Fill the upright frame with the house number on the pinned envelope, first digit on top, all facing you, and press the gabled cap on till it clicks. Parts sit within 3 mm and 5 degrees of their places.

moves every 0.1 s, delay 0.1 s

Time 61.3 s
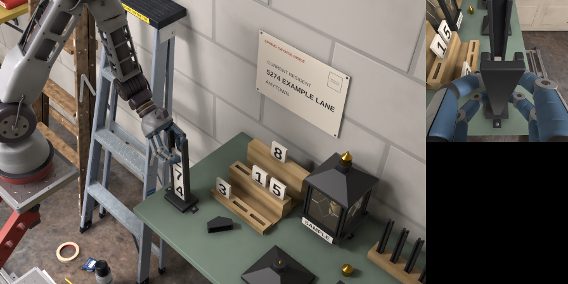C544 R472794540555561444430498429009t519489646i518514647m482513646r482488646e418664565

Rt500489500i500511500m500511500r500489500
R499500501501501499500i500507500m500507500
R494500506i500503500
R487501513
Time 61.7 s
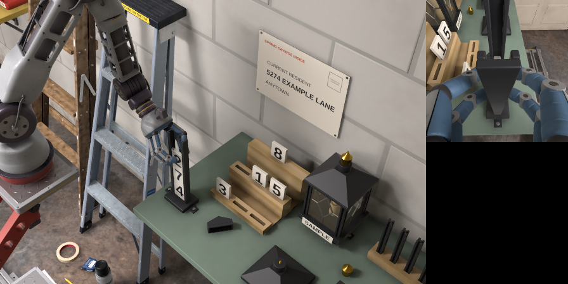C544 R472794540555562444429500430030t519478646i518524647m482523647r482478647e418664565

R479502523
R478503531t499499500
R490503535
R509503534
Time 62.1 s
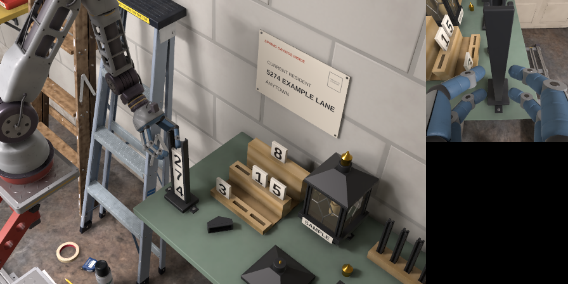C544 R466795547555561444429500430031t519477646i518524647m482524647r482476647e414664573

R528503529
R540504522
R547504510
R549504499
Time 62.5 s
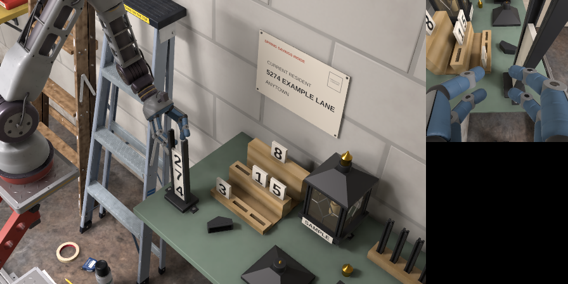C544 R472796561555562444428500430032t518476646i518524647m482524647r482476647e416668579

R550504489
R549505484
R547505480
R547504480
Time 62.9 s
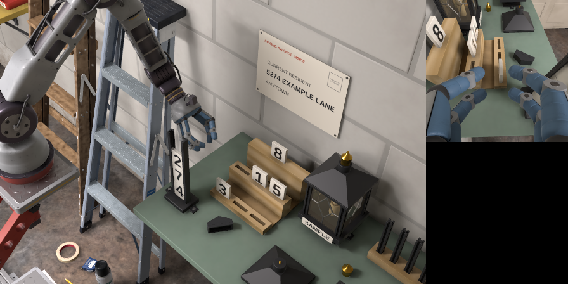C544 R495798558555562443428500430032t518476646i518524647m482524647r482476647e427674574

R547504480
R547505480
R547505480
R547505480
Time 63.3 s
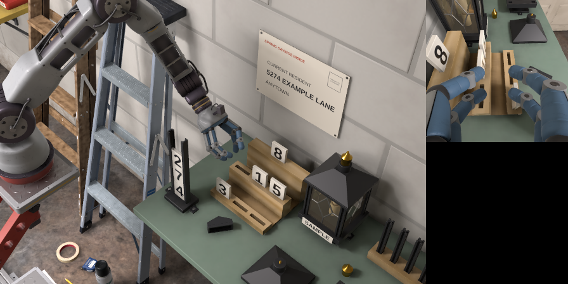C544 R515800550555562443428500430032t518476646i518524647m482524647r482476647e436680567

R545504478
R543505475
R539505473
R534506474
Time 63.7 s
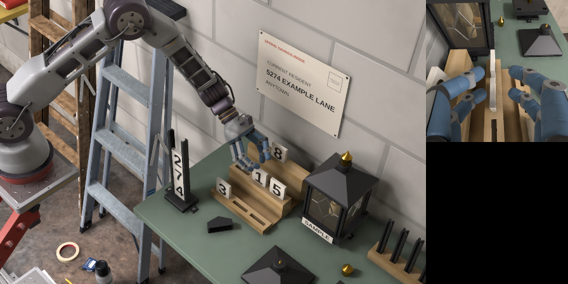C544 R535802540555562443428500430032t518476646i518524647m482524647r482476647e445688560

R524504479
R515503486
R507501493
hold
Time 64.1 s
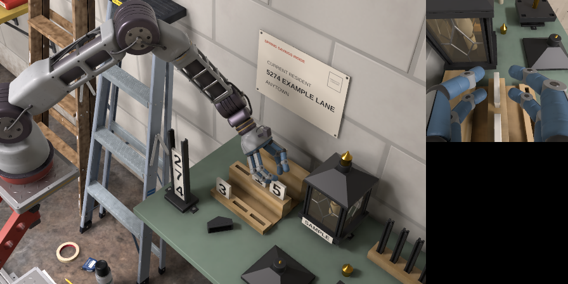C544 R545804532555562443428500430032t518476646i518524647m482524647r482476647e451694554

hold
hold
R500509501t500501500i500498500m500498500r500502500
R500518502t500505500i500495500m500495500r500505500
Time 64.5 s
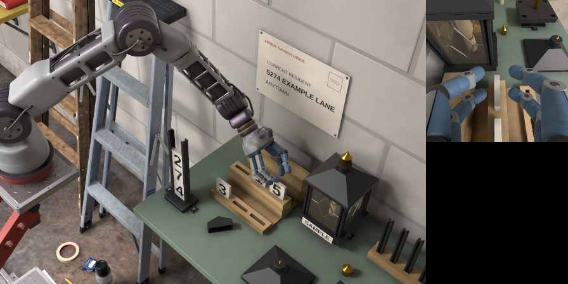C544 R546804531555561444429500430032t518476646i518524647m482524647r482476647e451694553

R500525502
R499525501t500505500i500495500m500495500r500505500
R499521500t500505500i500495500m500495500r500505500
R500512500t500505500i500495500m500495500r500505500
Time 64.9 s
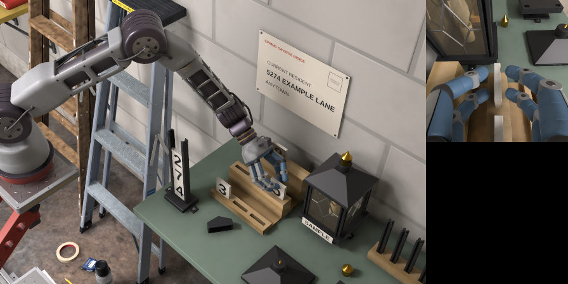C544 R546814531555561444428500430021t518482646i518518647m482519647r482482647e454701554

R500505499t500505500i500495500m500495500r500505500
Rt500505500i500495500m500495500r500505500
R500500500t500505500i500495500m500495500r500505500
Rt500505500i500495500m500495500r500505500
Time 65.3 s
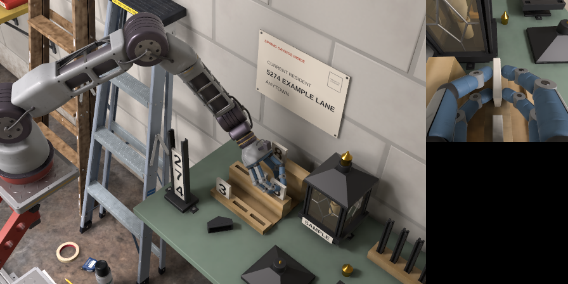C544 R546816531555561444429500430009t518488647i518513647m482513647r482488647e455703555

Rt500501499i500498499m500498499r500502499
Rt500506497i500489495m500490495r500510495
R500499500t500513493i500480490m500481490r500519490
R500496500t500517491i500476487m500476487r500524487
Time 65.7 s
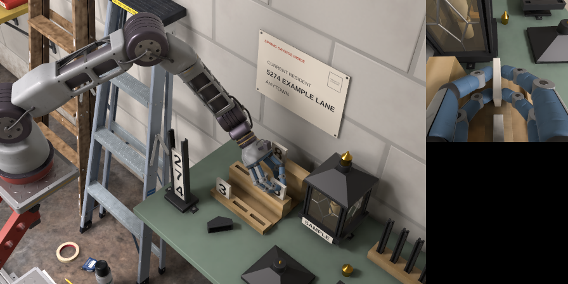C544 R546816531555561444429500430006t518489646i518511646m482511646r482489646e455703555

R500488500m500477488r500523488
R500479500t500516492i500477488
R499466500
R497457501
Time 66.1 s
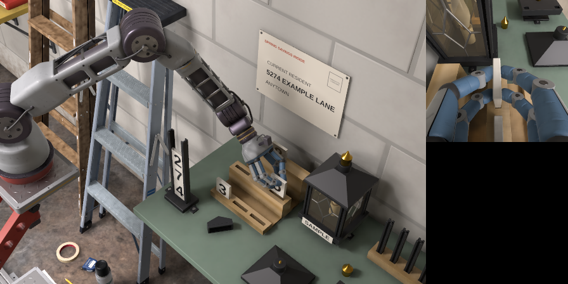C544 R546810531555561444429500430004t518490646i518510646m482510646r482490646e454700554

R490452502
R482453504500501501500
R472457505
R464463507500500500500
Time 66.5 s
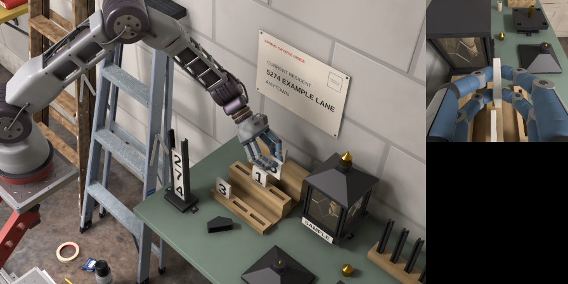C544 R542792532555562444428500430004t518490646i518510646m482510646r482490646e445685553

R459468507
R457471508
R456473508
R456473509
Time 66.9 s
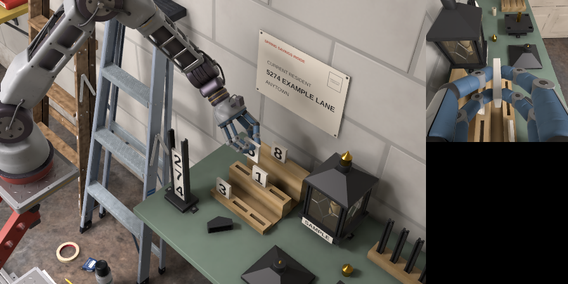C544 R525778535555561444429500430004t518490646i518510646m482510646r482490646e430669554

R456474508
R455474508
R454476507
R453479507
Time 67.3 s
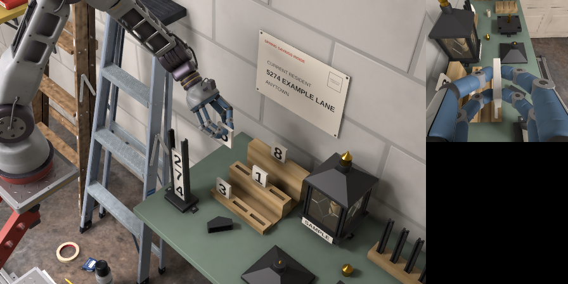C544 R504765539555561444429500430004t518490646i518510646m482510646r482490646e413657553

R454483506
R458486505
R468491503
R479495502
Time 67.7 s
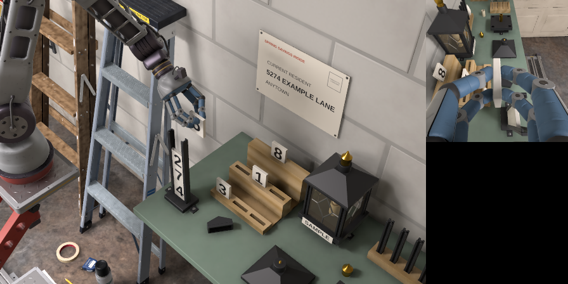C544 R485758541555561444429500430004t518490646i518510646m482510646r482490646e396649551

R490498501
hold
hold
hold
R494500498
